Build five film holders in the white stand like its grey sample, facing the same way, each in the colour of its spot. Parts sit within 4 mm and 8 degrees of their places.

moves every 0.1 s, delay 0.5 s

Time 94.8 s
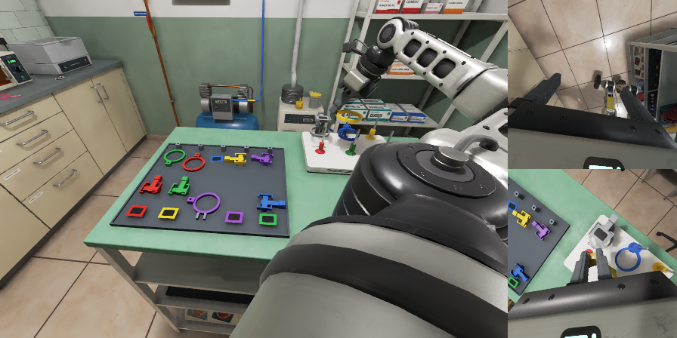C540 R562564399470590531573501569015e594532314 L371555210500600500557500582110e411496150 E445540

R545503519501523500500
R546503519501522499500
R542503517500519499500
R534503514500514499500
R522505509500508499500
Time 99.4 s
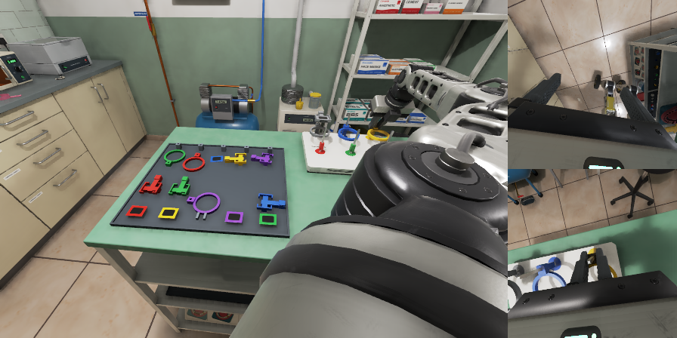C540 R608588416504590544599500490015e588535322 L371555210500600500557500582110e411496150 E445540

hold
R500500500500500500521
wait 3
R500499500
R500491497499500500500
R500482494
R500473492
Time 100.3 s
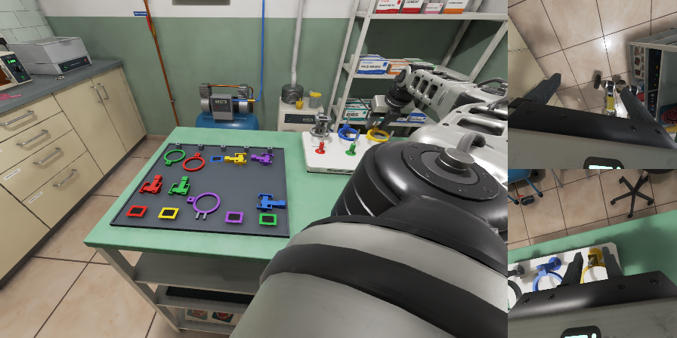C540 R608588416504590544599500490036e588535322 L371555210500600500557500582110e411496150 E445540

R497471492
R489477493
R479485494
R468491493
R458495493499499500500
R451496492
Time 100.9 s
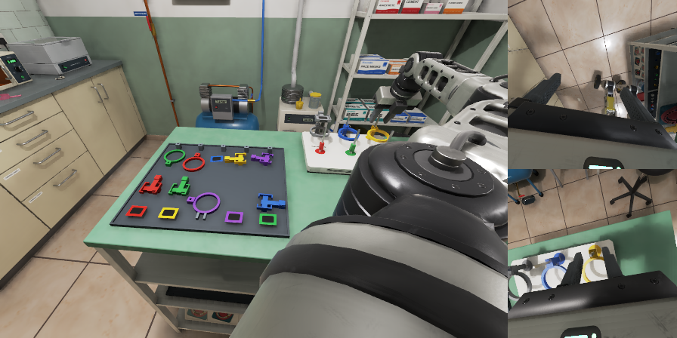C540 R608579413504590543599500490036e589532320 L371555210500600500557500582110e411496150 E445540

R447497492498500500500
R447498492
R446500492498499501500
R447501492498499501500
R446503491
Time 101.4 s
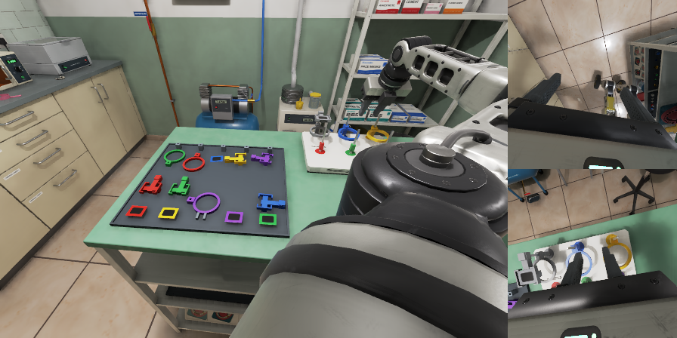C540 R591572410504590543600500491036e593529315 L371555210500600500557500582110e411496150 E445540

R447504492498500500500
R447504492e487505518
R447505492498499501500
R447505492498499501500
R447505491498499500500
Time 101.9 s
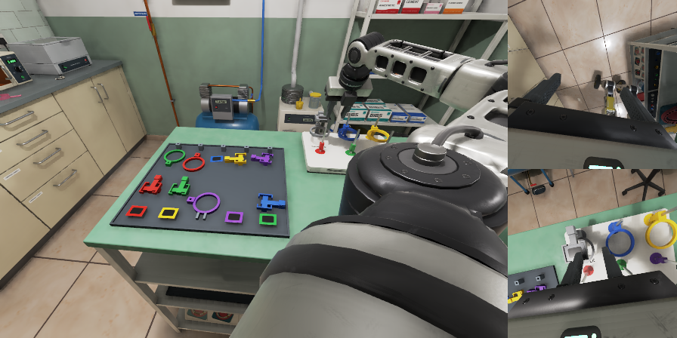C540 R562572405504592540600500491036e591527317 L371555210500600500557500582110e411496150 E445540

R447506491498500500500
R447506492498500500500
R447507492498499500500
R447508492498499501500
R448508492498500501500
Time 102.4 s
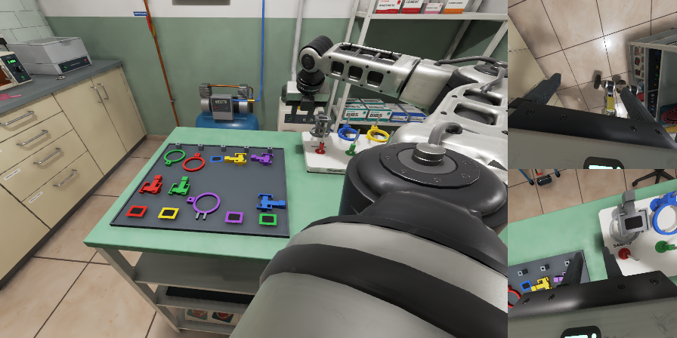C540 R533574400503593537600500492036e583528327 L371555210500600500557500582110e411496150 E445540

R448509492498500500500
R448509492
R447510491499499500500
R448510491498499501500e457504512
R448510492
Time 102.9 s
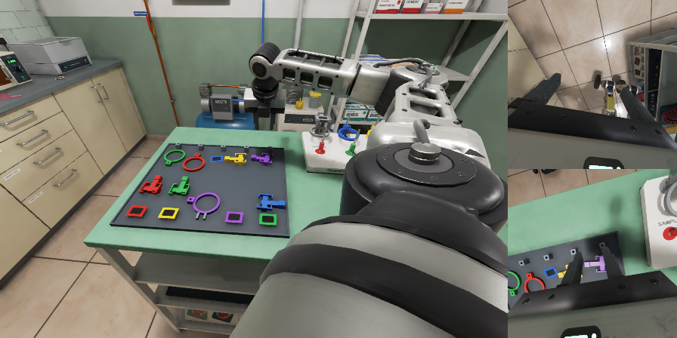C540 R504578395503594533600500492036e567531340 L371555210500600500557500582110e411496150 E445540

R448510493499500500500
R451512492
R456511493
R466510495500499501500
R476510498
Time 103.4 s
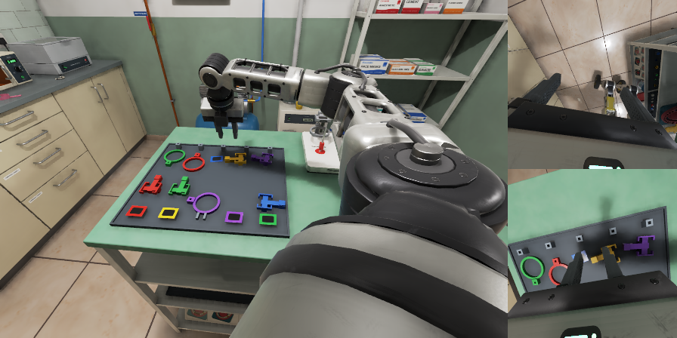C540 R476583391503595530600500493036e545535349 L371555210500600500557500582110e411496150 E445540

R488512501
R496512503500500500500
R500507502
hold
hold
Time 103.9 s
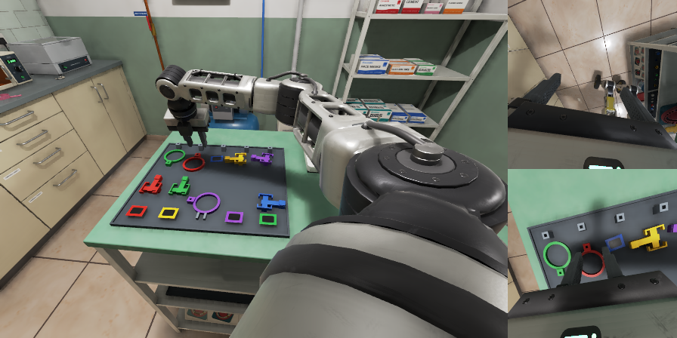C540 R453589387503596529600499493036e522539350 L371555210500600500557500582110e411496150 E445540

hold
hold
hold
hold
R499510505
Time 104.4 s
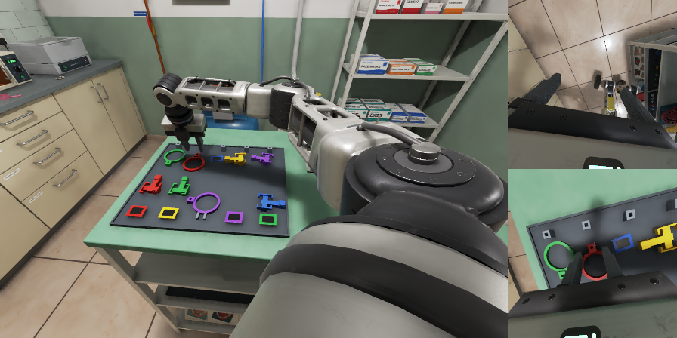C540 R451593388502596529600500493036e518541349 L371555210500600500557500582110e411496150 E445540

R499520509500501501500
R500522508
R500517506
R500510503
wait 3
R500500500500500500464
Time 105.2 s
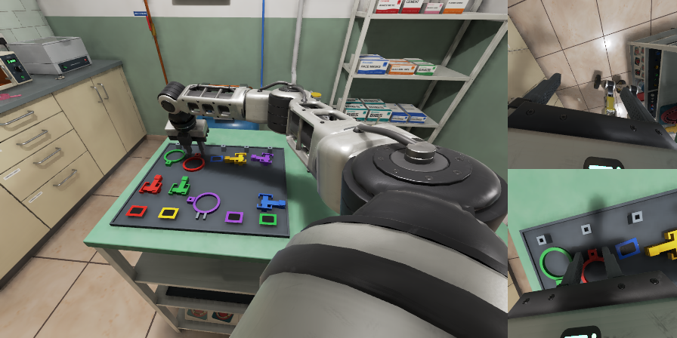C540 R451600391502596529600500492036e517543348 L371555210500600500557500582110e411496150 E445540

hold
hold
hold
R500497500
R500492500
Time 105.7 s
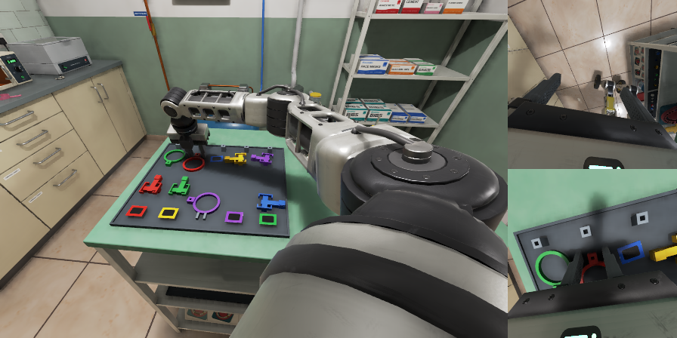C540 R451602391502596529600500492036e517544348 L371555210500600500557500582110e411496150 E445540

R500487500
R500485500
R500488500
R499494500
Re500497500
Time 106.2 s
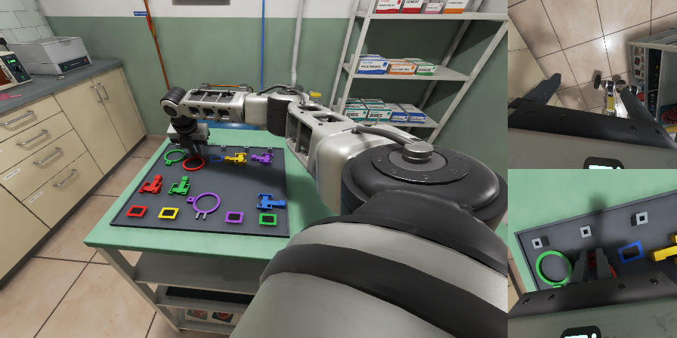C540 R451601391502596529600500492015e517544348 L371555210500600500557500582110e411496150 E445540

R500500500
hold
hold
R504495500
R509490501
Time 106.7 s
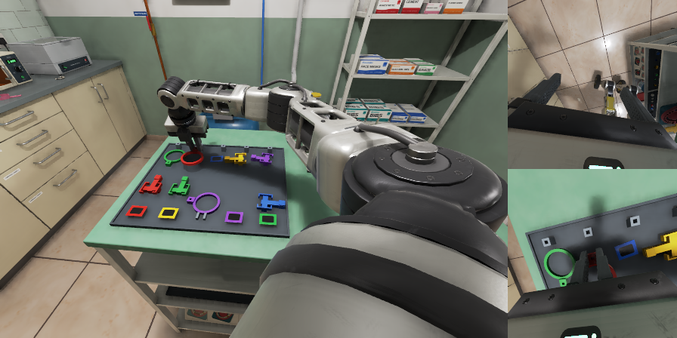C540 R451596391502596529600500492015e517542349 L371555210500600500557500582110e411496150 E445540

R521486501
R534484501
R543482502
R547481502
R548481501
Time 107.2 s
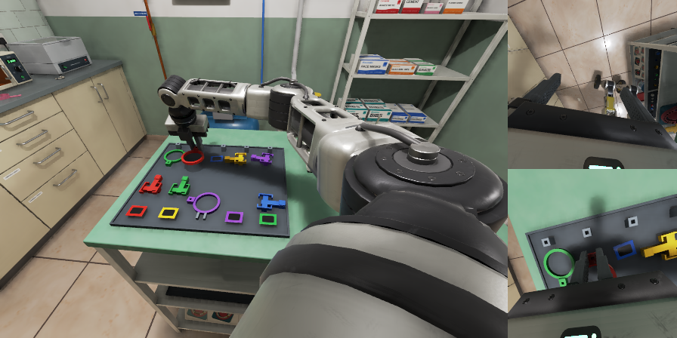C540 R452594391502596529600500492015e518541349 L371555210500600500557500582110e411496150 E445540

R548482501
R549483502
R549484502500501499500
R549485502
R549486502
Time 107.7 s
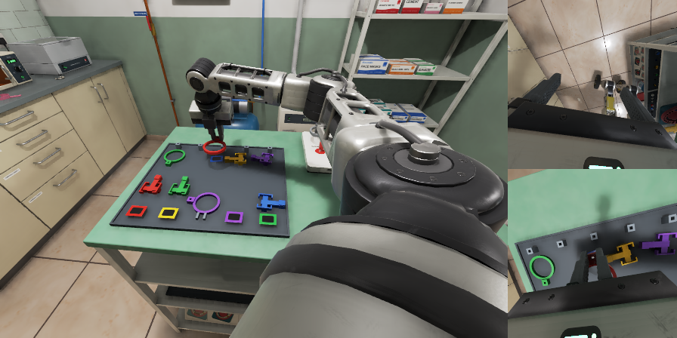C540 R472585392501596529600501493015e536537350 L371555210500600500557500582110e411496150 E445540

R550487502
R551488502
R551490502
R551491502e531496477
R551492502e528499476
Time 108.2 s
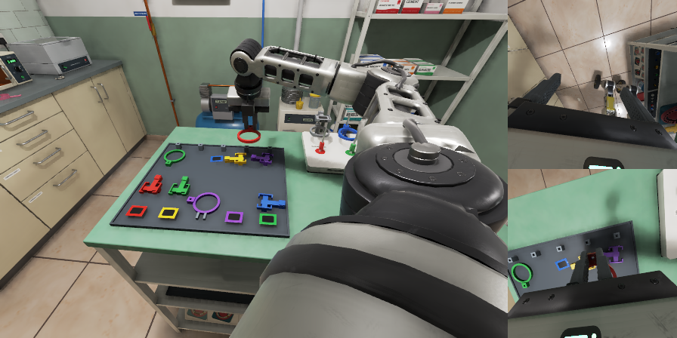C540 R499576393502595530600500492015e559533344 L371555210500600500557500582110e411496150 E445540

R551494502500501500500
R550495502
R547495501
R540496501
R531498501
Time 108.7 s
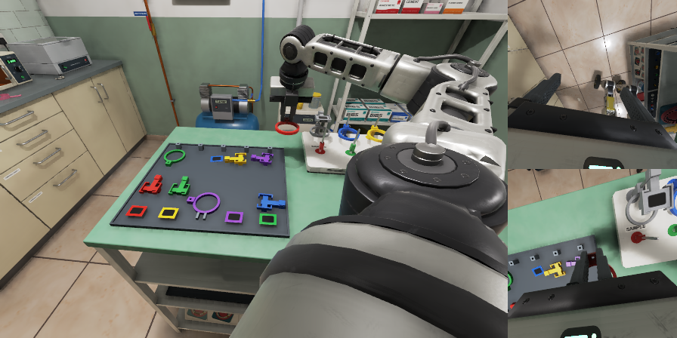C540 R527570395502596530600500492015e578529333 L371555210500600500557500582110e411496150 E445540

R520502501
R511505501
hold
R501501500
hold
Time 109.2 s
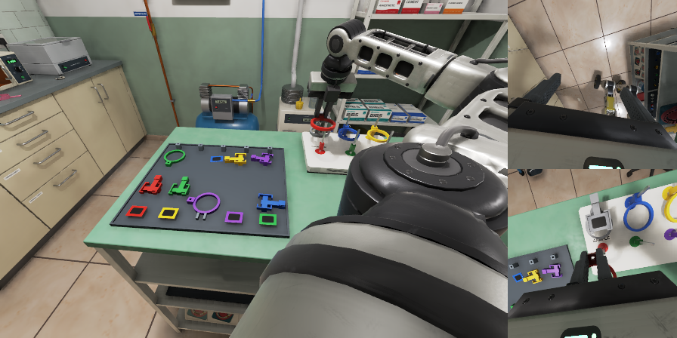C540 R551568395502596530600500491015e589528321 L371555210500600500557500582110e411496150 E445540

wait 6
R499502498
R499504496
R500506495500500501500
R500508496
R499508497
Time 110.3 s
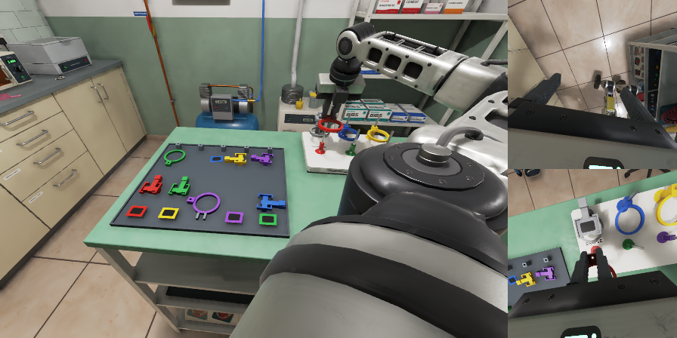C540 R556569396503596530600500491015e591528318 L371555210500600500557500582110e411496150 E445540

R499507498
R500506499
R501506500
R500506500
R500506500
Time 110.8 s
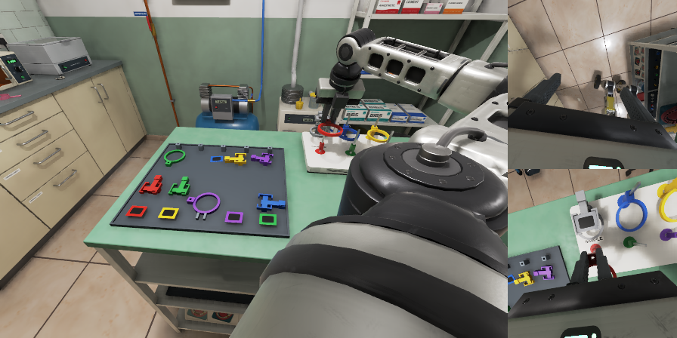C540 R555572394502596530600501491015e592528317 L371555210500600500557500582110e411496150 E445540

R500504500
hold
hold
R500508500
R500517500
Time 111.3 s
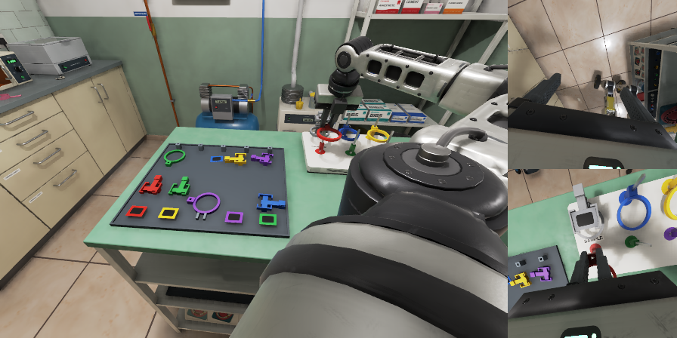C540 R555575393502596530600501491015e592528316 L371555210500600500557500582110e411496150 E445540

R500522500e501504499
R500523499e499505502
R500520499500500500500
R500514499
R500507500
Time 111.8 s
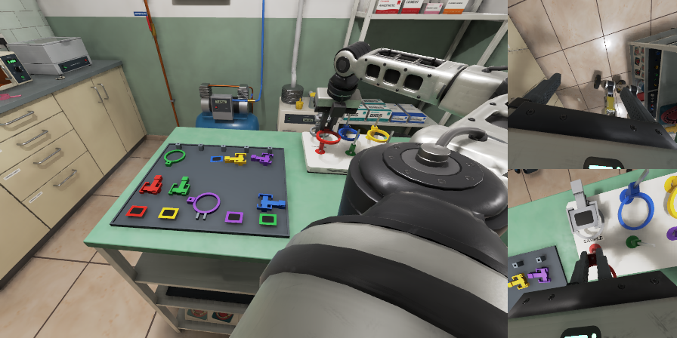C540 R555579393502596529600501491015e592528316 L371556210500600500557500582110e411496150 E445540

hold
hold
R500501500500500499521
hold
hold
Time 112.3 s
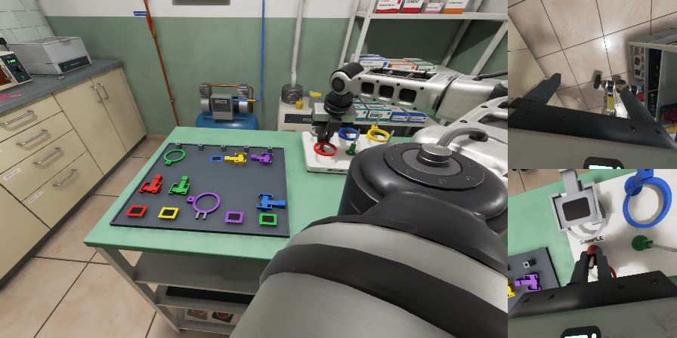C540 R556588393502596529600501491015e592529316 L371555210500600500557500582110e411496150 E445540

hold
R500498499
R500491498
R500482497
R500473496
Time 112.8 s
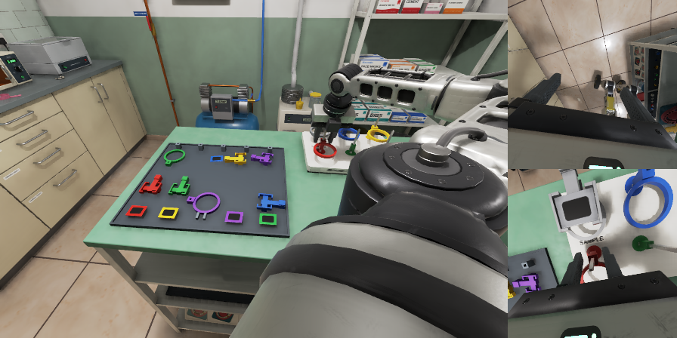C540 R556589393503595530600500491036e592529316 L371555210500600500557500582110e411496150 E445540

R498469494
R491474491499498500500
R483483489499496500500
R472491485500492500500
R464495481500488500500e498504504
R460498479500485500500
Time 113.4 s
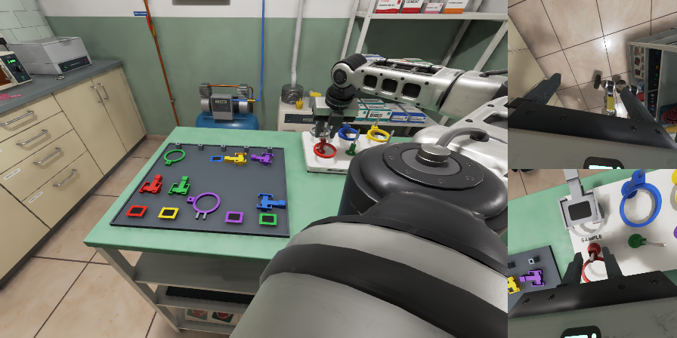C540 R556581392503595530600500491036e593528315 L371555210500600500557500582110e411496150 E445540

R459500479500483500500
R461501480499482500500
R464501481499483501500
R465502482500483501500
R467503483500483500500
